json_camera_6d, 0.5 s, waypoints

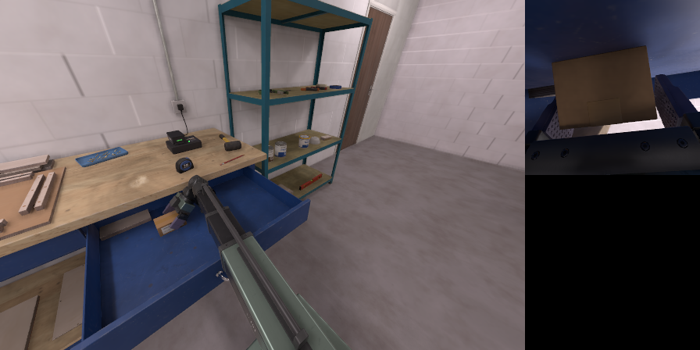R -390 188 751, -60 80 -8, 63 40 -66, 94. Base. Camera 1336, 0 -85 -52
{"arm": {"position": [-0.390, 0.188, 0.751], "rotation": [0.496, 0.445, 0.746, 0.632, 0.404, -0.661], "gripper": 0.094}, "base": [0.000, 0.000, 0.000]}

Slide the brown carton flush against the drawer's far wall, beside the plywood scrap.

{"arm": {"position": [-0.328, 0.172, 0.773], "rotation": [0.543, 0.483, 0.687, 0.524, 0.445, -0.727], "gripper": 0.094}, "base": [0.000, 0.000, 0.000]}
